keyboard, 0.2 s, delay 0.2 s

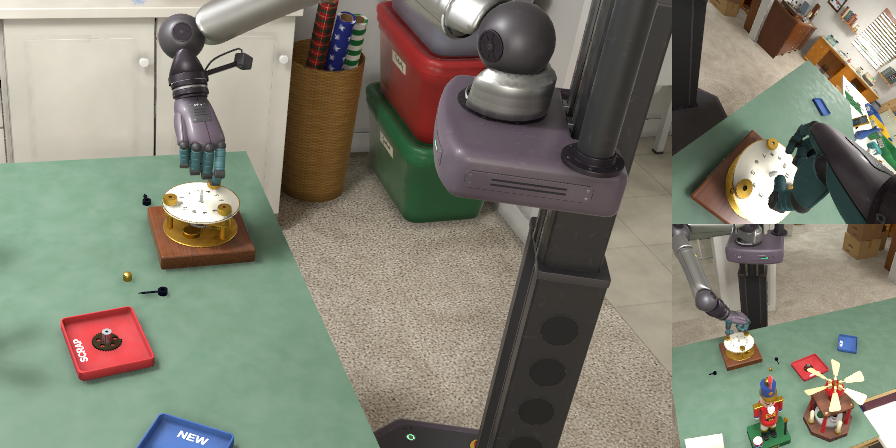R -127 852 1442, -1 100 -1, 42 0 -91, 20, tips 17 22 106, 17 70 108, 6 44 75, -10 40 66, -21 39 59. Base. Camera 977, 6 54 84, 99 -11 0

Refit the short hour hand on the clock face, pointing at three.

> a10 f1 w8 q19 x4 thumb 0 2 0 index 0 1 2 middle 0 0 1 little 0 1 1
